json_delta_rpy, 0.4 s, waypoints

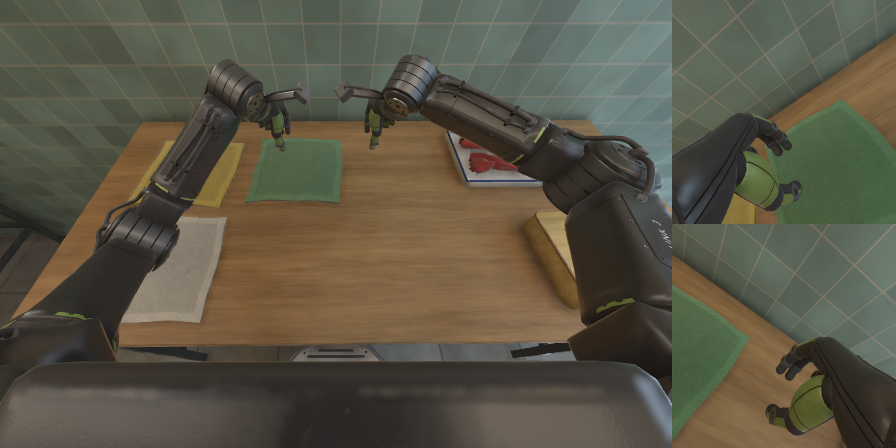R 602 -88 147, 8 5 -100, 100 1 8, 40, tips 15 19 124, 24 74 125, 6 74 125, -10 41 66, -21 39 59. L 604 132 142, 8 -7 -99, -100 -2 -8, 40, tips 15 -19 124, 24 -74 125, 6 -75 125, -10 -40 66, -22 -39 60. Base. Head 0 57. Camera 93 2 541, 54 0 -84, 0 -100 0

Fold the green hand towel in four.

{"right": {"position": {"x": 1.0, "y": -0.4, "z": -0.7}, "rotation": {"roll": 0.1, "pitch": 0.0, "yaw": 0.0}, "thumb": {"thumb_x": 0.1, "thumb_y": -0.1, "thumb_z": 0.0}, "index": {"index_x": 0.0, "index_y": 0.1, "index_z": 0.0}, "middle": {"middle_x": 0.0, "middle_y": 0.1, "middle_z": 0.0}, "ring": {"ring_x": 0.0, "ring_y": 0.1, "ring_z": 0.1}, "little": {"little_x": 0.2, "little_y": -0.1, "little_z": 0.0}}, "left": {"position": {"x": 0.9, "y": -0.3, "z": -0.6}, "rotation": {"roll": 0.1, "pitch": 0.0, "yaw": 0.0}, "thumb": {"thumb_x": 0.2, "thumb_y": -0.9, "thumb_z": -0.5}, "index": {"index_x": 0.0, "index_y": -0.1, "index_z": 0.0}, "middle": {"middle_x": 0.0, "middle_y": -0.1, "middle_z": 0.0}, "ring": {"ring_x": 0.0, "ring_y": 0.1, "ring_z": 0.0}, "little": {"little_x": 0.1, "little_y": 0.0, "little_z": 0.1}}, "base": {"forward": -0.1, "left": 76.1, "turn_left": 0.0}}
